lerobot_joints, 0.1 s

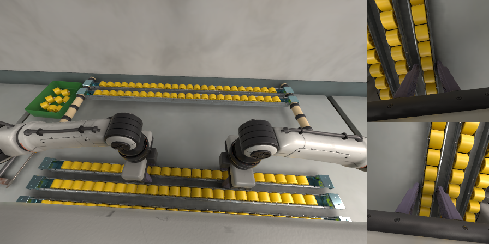R joints 56 41 -82 133 62 -96 -1, 285 -132 19, 0 0 -100, -100 1 0, 47. L joints 56 40 -81 132 62 -97 -3, 288 128 19, -1 0 -100, 100 -1 -1, 47. Torso joints 384. Base. Head 3 54. Camera 143 4 523, 58 3 -81, 5 -100 0
{"right_j1.pos": 56.5, "right_j2.pos": 41.2, "right_j3.pos": -81.6, "right_j4.pos": 132.6, "right_j5.pos": 62.1, "right_j6.pos": -96.0, "right_j7.pos": -1.2, "right_grip.pos": 36, "left_j1.pos": 56.0, "left_j2.pos": 40.1, "left_j3.pos": -80.6, "left_j4.pos": 131.6, "left_j5.pos": 62.3, "left_j6.pos": -97.0, "left_j7.pos": -3.2, "left_grip.pos": 36, "t1.pos": 384.0, "forward.pos": 0.0, "left.pos": 0.0, "turn_left.pos": 0.0, "pan.pos": 2.8, "tilt.pos": 54.4}

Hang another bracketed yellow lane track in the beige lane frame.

{"right_j1.pos": 56.4, "right_j2.pos": 41.3, "right_j3.pos": -81.7, "right_j4.pos": 132.6, "right_j5.pos": 61.8, "right_j6.pos": -95.8, "right_j7.pos": -1.3, "right_grip.pos": 36, "left_j1.pos": 55.8, "left_j2.pos": 40.3, "left_j3.pos": -80.7, "left_j4.pos": 131.7, "left_j5.pos": 62.0, "left_j6.pos": -96.7, "left_j7.pos": -3.3, "left_grip.pos": 36, "t1.pos": 384.1, "forward.pos": -0.1, "left.pos": 0.0, "turn_left.pos": 0.0, "pan.pos": 3.0, "tilt.pos": 54.3}
